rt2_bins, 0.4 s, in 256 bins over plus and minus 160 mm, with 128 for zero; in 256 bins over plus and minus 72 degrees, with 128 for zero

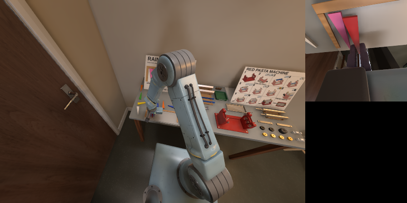R 387 289 37, 0 0 -100, 12 -99 0, 8. Camera 12 200 725, 58 13 -80, 22 -98 0

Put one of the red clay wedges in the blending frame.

0 128 128 125 128 128 128 255
